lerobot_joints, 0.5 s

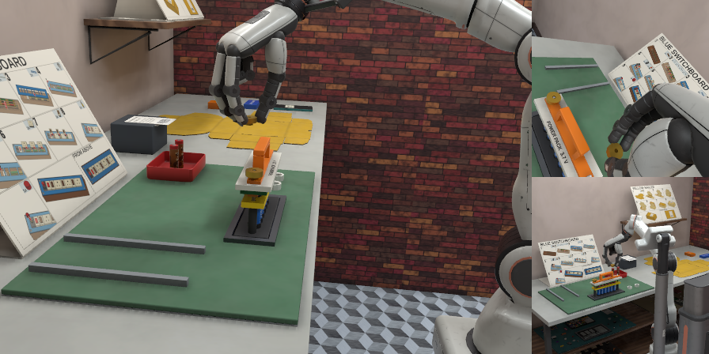R joints 19 0 78 1 92 -79, 574 -52 183, 2 0 -100, 85 53 1, 19, tips 21 45 177, 33 85 178, 9 85 178, -14 60 81, -31 59 73. Torso joints 196. Base. Camera 439 895 368, 10 -95 -30, -99 -12 4
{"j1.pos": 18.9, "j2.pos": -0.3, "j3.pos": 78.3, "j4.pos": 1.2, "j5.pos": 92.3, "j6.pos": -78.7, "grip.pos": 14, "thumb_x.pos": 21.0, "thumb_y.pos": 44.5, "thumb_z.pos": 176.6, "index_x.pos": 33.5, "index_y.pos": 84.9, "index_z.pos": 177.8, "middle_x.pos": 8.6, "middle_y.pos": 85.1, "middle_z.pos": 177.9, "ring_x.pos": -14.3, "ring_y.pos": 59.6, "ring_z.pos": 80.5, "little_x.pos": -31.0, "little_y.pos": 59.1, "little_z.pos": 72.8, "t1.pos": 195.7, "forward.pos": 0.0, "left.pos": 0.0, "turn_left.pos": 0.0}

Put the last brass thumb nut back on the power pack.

{"j1.pos": 22.3, "j2.pos": -3.1, "j3.pos": 83.7, "j4.pos": 2.8, "j5.pos": 95.8, "j6.pos": -88.5, "grip.pos": 3, "thumb_x.pos": 21.3, "thumb_y.pos": 46.5, "thumb_z.pos": 175.6, "index_x.pos": 33.5, "index_y.pos": 82.9, "index_z.pos": 177.8, "middle_x.pos": 8.6, "middle_y.pos": 84.4, "middle_z.pos": 176.9, "ring_x.pos": -14.1, "ring_y.pos": 58.6, "ring_z.pos": 85.6, "little_x.pos": -29.5, "little_y.pos": 57.2, "little_z.pos": 77.8, "t1.pos": 195.7, "forward.pos": 0.0, "left.pos": 0.0, "turn_left.pos": 0.0}
